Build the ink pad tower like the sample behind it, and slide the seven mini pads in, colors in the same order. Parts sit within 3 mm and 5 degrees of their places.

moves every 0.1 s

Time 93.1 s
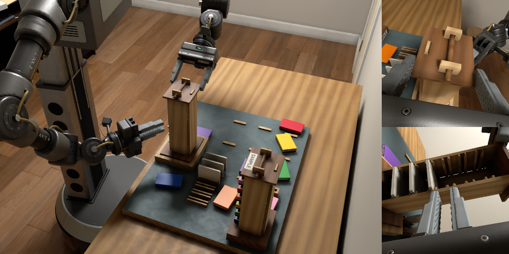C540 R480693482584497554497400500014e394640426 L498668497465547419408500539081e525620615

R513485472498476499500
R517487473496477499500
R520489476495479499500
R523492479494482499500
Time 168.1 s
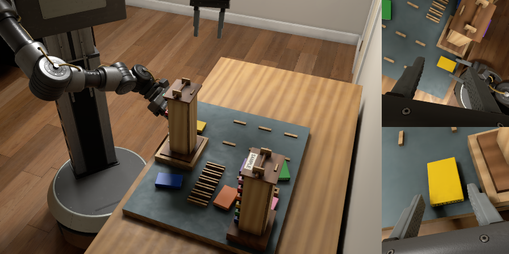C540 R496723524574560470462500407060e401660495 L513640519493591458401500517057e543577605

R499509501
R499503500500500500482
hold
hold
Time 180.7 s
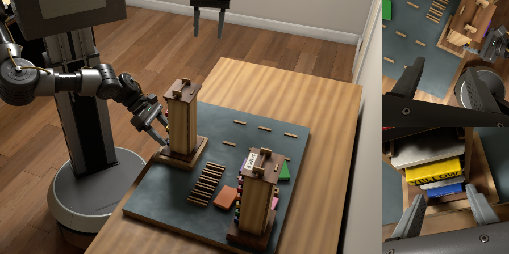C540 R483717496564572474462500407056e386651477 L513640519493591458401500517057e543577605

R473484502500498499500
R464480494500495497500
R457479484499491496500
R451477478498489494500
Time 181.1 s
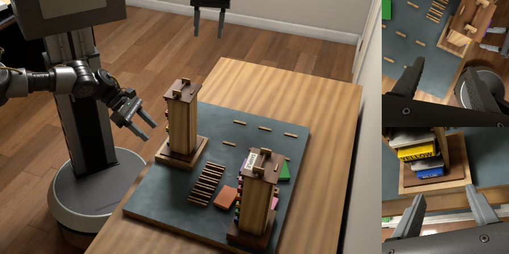C540 R467709492569569479471501404056e371647469 L513640519493590458401500517057e543577605

R449475477498488492500
R449472480499489490500
R449471483499489489500
R448471484498490489500e418487500
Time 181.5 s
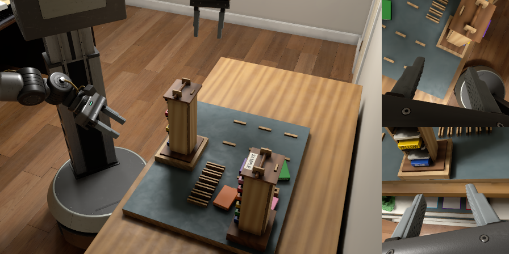C540 R445698484580559489486501401056e338642462 L513640519493591458402500517057e543577605

R450472485498492490500
R455476485499493492500
R464482487499495494500
R475488489499497496500
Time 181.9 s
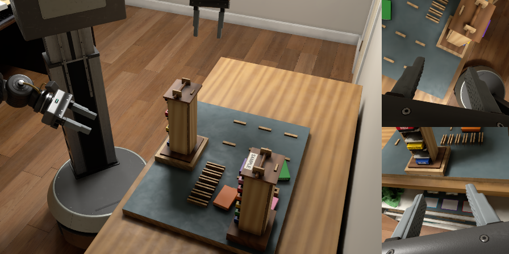C540 R428688478587550495495500400056e311636465 L513640519493591458401500517057e543577605

R485493493500498497500
R494497496
R498500498
hold
R500500500
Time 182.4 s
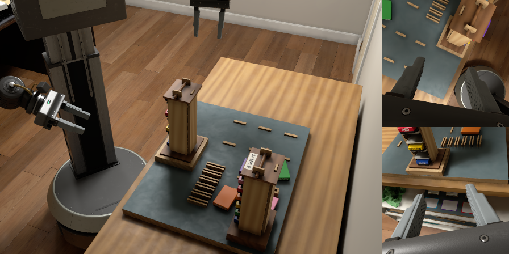C540 R425687477588548497496500400056e305635467 L513640519493591458401500517057e543577605

hold
B500500505
B500500519
L500500501 B500500538
R502500501 L502500503 B500500552
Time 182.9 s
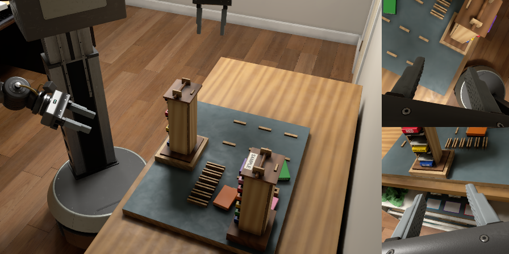C540 R432687479588548501501501400056e312635463 L517640526495591458401500512057e542576613

R503500502 B500500557
B500500553
B500500542
B500500523
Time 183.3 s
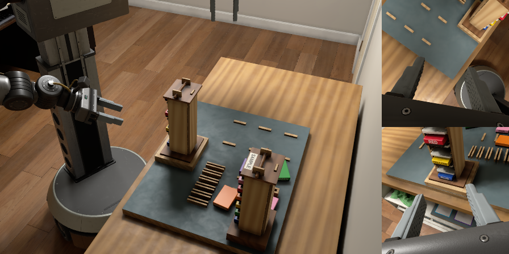C540 R451687488586548515517500401056e335635452 L528640548501590457400500496057e538577637

R497500498 L497499497 B505500507
L498500497 B517500499
B532500499
B542500500
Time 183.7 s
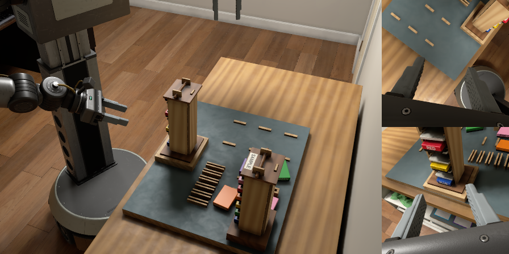C540 R455687484586548516518500402056e341635446 L531639545503590457400501495057e542577633

R505503496 B544500500
B536500500
B520500500
B505500496
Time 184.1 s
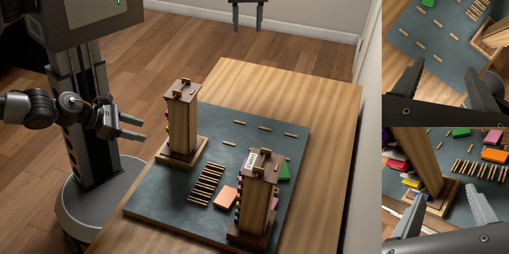C540 R468688469586549516518501402056e351635435 L544642530501591458400499495057e552577622

B499500485
B499500471
R498499499 L498499499 B499500457
B500500446
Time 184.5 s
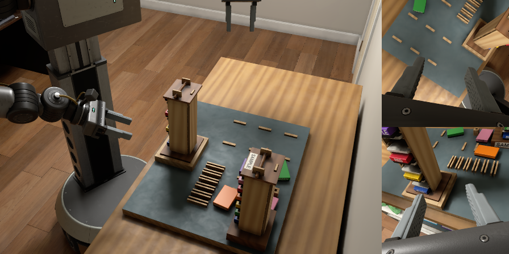C540 R456686469587548509510500401056e339635440 L537640524499590457400500503057e554577611

L503503492 B501500437
L499499498 B501500431
R496498503 B500500427
B499500425
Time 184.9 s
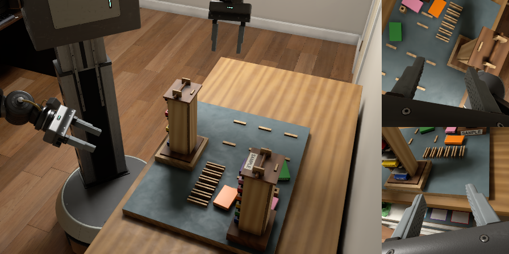C540 R432687458587548492490500400056e312635456 L522640495490591459403500523057e557576579

B499500427
B500500432
B501500440
B500500449
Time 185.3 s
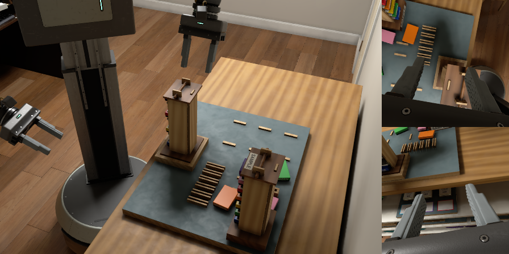C540 R406688455584548474470501405056e287635478 L502640473482591462409500543057e553576548

R501499501 B500500461
L501499503 B500500474
R502499501 B500500488
R503500500 L503501500
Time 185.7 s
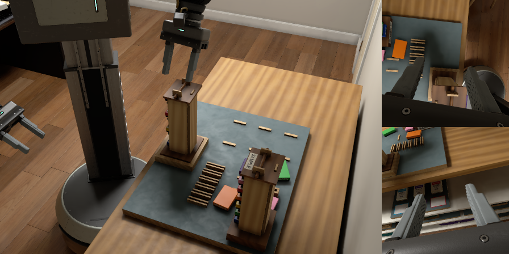C540 R395687456581548467462500408056e279635488 L492640466479591463413500550057e549576535

hold
hold
hold
hold
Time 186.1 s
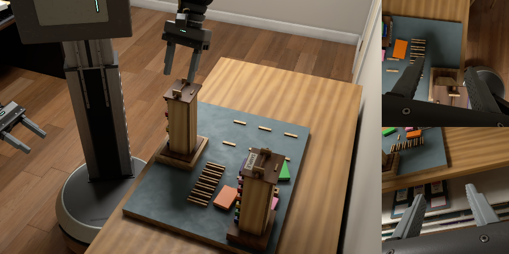C540 R396687456581548467462500408056e279635488 L493640466479591463413500550057e550577536

L502505498
L506512496
L510523493
L514533490
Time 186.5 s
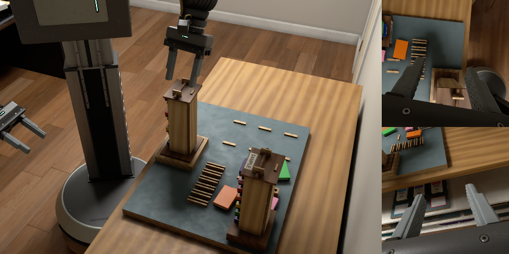C540 R396687456581548467462500408056e279635488 L495645464479591463413500550057e551580535

L518543486
L522551484
L523555482e505528493
L524558482e503529491
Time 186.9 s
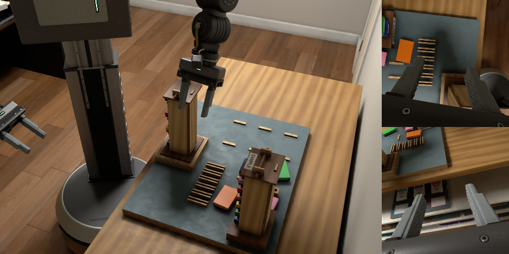C540 R396687456581548467462500408056e279635488 L503666457479591464413500550057e553591532

L524558482e502529491
L524557482e499529488
L524557481
L523556481
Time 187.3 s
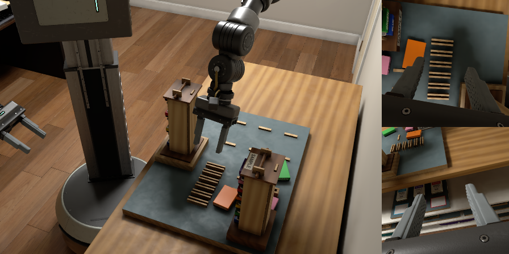C540 R396687456581548467462500408056e279635488 L513690450479591464413500550057e553603527

L524557482
L523555482
L520548484
L516539487
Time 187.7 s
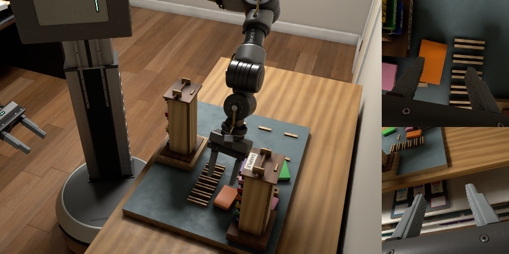C540 R396687456581548467462500408056e279635488 L522712443479591464413500550057e549616520

L511526491
L506516494
hold
L500502499
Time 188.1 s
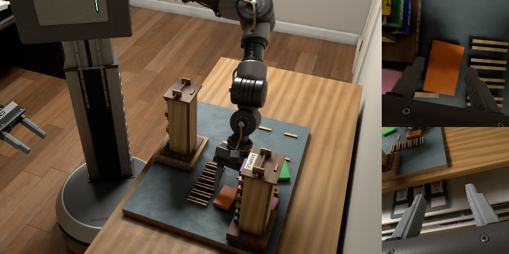C540 R396687456581548467462500408056e279635488 L526720440479591463413500550057e547622517

hold
hold
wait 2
L501504501
L502509501
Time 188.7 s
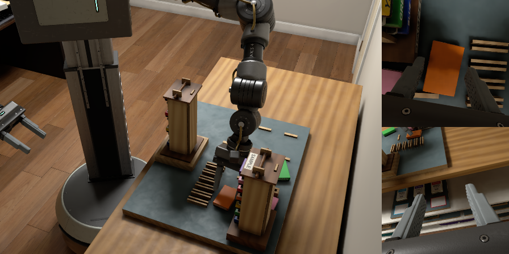C540 R396687456581548467462500408056e279635488 L526721440479591463413500550057e547622517

L501512501
L500512500
L500508500
L500502500499500501485
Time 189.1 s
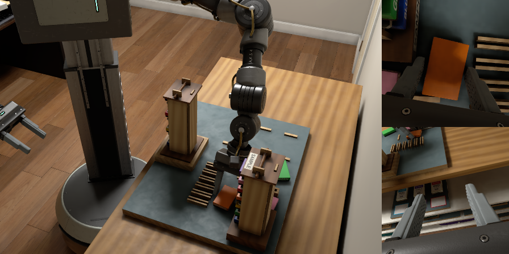C540 R396687456581548467462500408056e279635488 L526726440479591463413500550057e546625517

hold
L500500501500500500500
hold
L500499500
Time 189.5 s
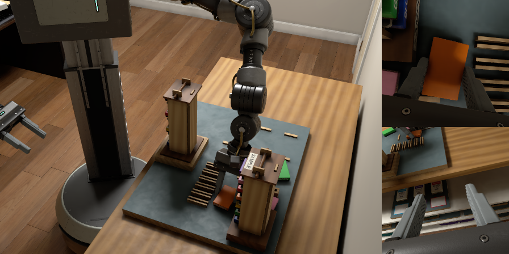C540 R396687456581548467462500408056e279635488 L526725440478590463413500550047e546625517

L500494500500500500493
L500488500500501500504
L497482501500504499500e502484500
L493478502501509499500
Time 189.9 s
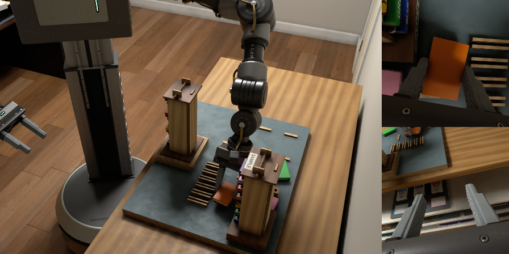C540 R396687456581548467462500408056e279635488 L525720440478590464415501553047e547622517

L486481504501518498500
L479488505501525498500
L473494506502530498500e489496487
L469497506502532498500
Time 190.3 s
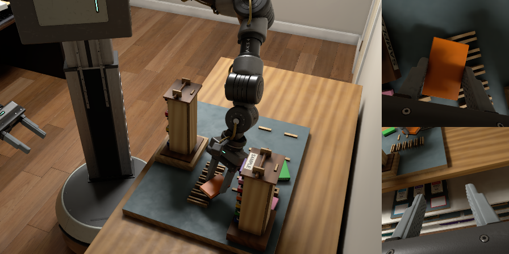C540 R396687456581548467462500408056e279635488 L516715442469592475441501580047e544617514

L466499506501533498500
L465501507501533499500e480500479
L465502507501533500500
L465505507501533501500
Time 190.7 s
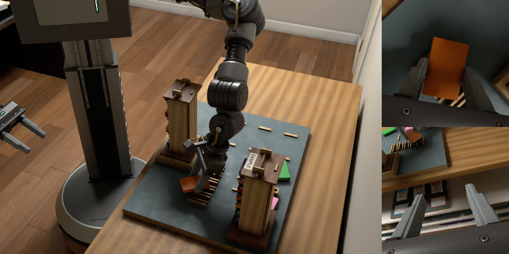C540 R396687456581548467462500408056e279635488 L502716445462592493485501599047e536617505

L467507507502532501500
L470510507502531502500
L478512507501527502500
L487513506500522502500
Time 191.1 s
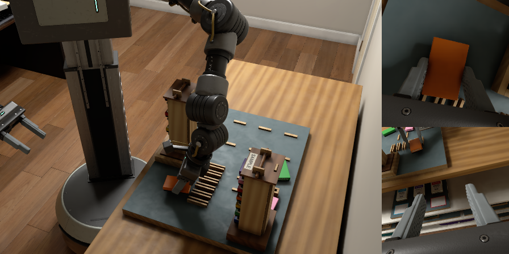C540 R396687456581548467462501408056e279635488 L491721448461591512527499596047e523618495

L495511505500515502500
L500508504500509502500
L502504502499504501500
hold
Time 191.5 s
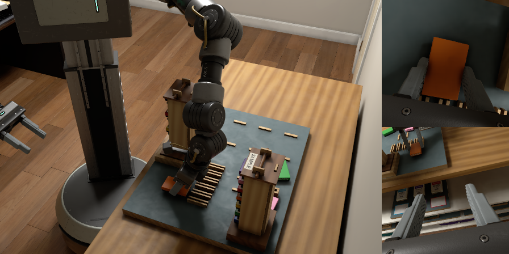C540 R396687456581548467462500408056e279635488 L490724449461591516538500593047e519620492

L500500500500500500500
hold
hold
hold
L499500500
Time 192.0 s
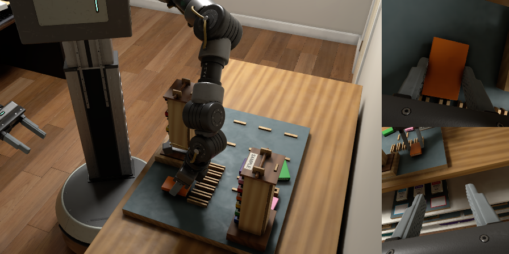C540 R396687456581548467462500408056e279635488 L490724449461591516538500592047e519620492

L499501500
L499503500
L500505500
L500506500
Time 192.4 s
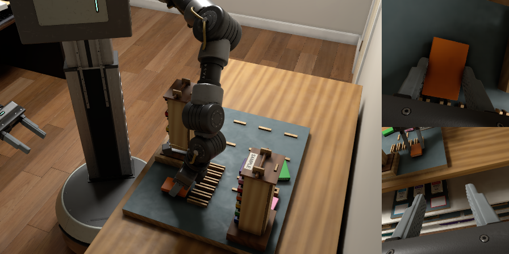C540 R396687456581548467462500408056e279635488 L490725449461591516538500592047e518621492

L501504501
L501502501
hold
hold
L500502501500500499510
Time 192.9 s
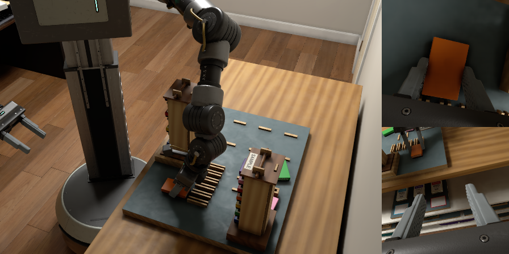C540 R396687456581548467462500408056e279635488 L490725449460590516538500593047e518622492

hold
hold
hold
R503501500500500500504 L501496499
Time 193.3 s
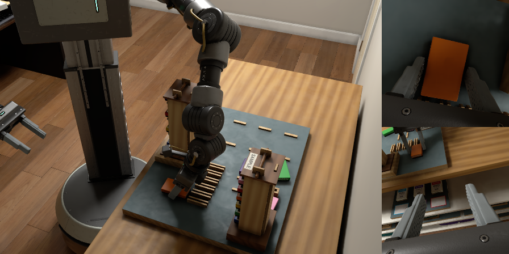C540 R396687456581548467462500408056e279635488 L490726450461591516538500593057e518622492

R509503500 L503491499
R519506500 L506482500499500500500
R530510499 L509473502499499500500
R543514499 L514463509499497500500
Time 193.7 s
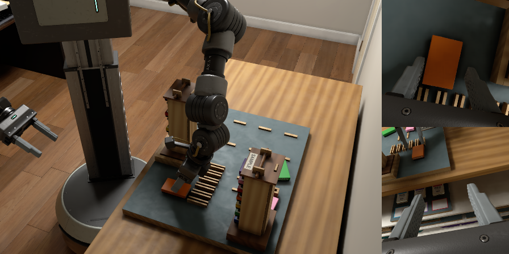C540 R405691455581548467462501408060e286638484 L493717450461591515537501593057e521616494

R554518499 L519457520499495500500
R560520498500500499500e556524477 L523455531499493500500
R562521497 L526457539499490500500e552473551
R561522496499500500500 L528463545500485500500e554485561
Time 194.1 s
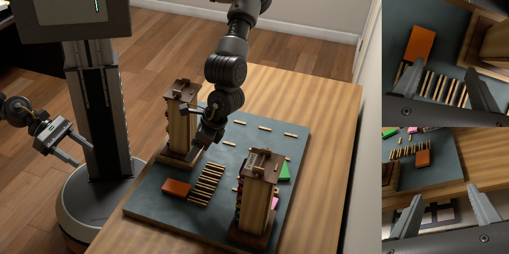C540 R430699454582548467462501407060e308648474 L502699463460591507525503597057e539602509

R561523495 L530470548502481500500e550496566
R561524493 L529479550503478499500e543501568
R561525493 L526489550503474498500e536510569
R561524495 L522495546503473498500e529517566
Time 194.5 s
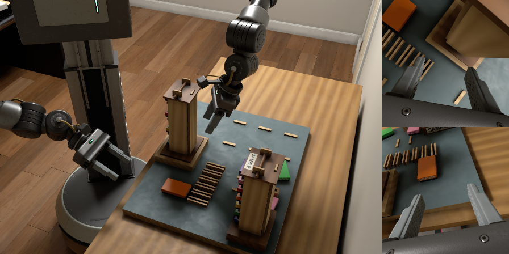C540 R456710451582547467463501407060e334657472 L514691483461592496491500600057e558603538

R560522498500501501500 L516498538503476499500e520516554
R556520500 L510499529502482500500e512510541
R548516501 L504498519501488500500
R536512502 L501498510500493500500
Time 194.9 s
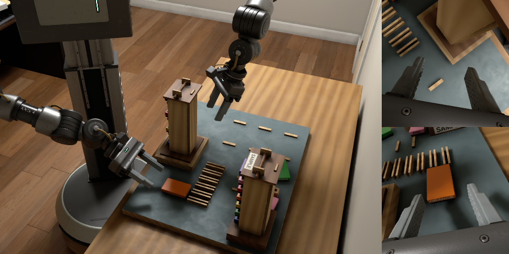C540 R479717452581548467462500407060e359663476 L518691494463592489467499595057e564607556

R523507502
R512504501
L499500500
hold
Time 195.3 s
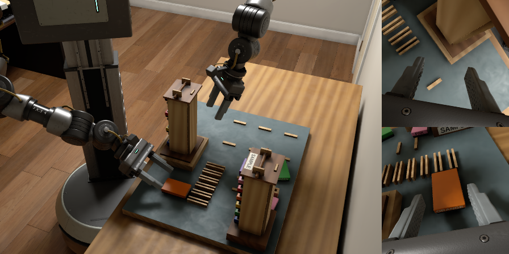C540 R483719452581548467462500408060e367664479 L518691495463592488466499594057e565608558

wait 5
R499500499
hold
hold
hold
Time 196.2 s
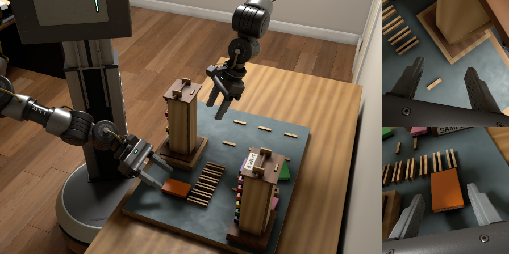C540 R483719452581548467462500408060e367664479 L518691495463592488466499594057e565608558

R500506501
R501512501499500500500
R501515501
R500514500
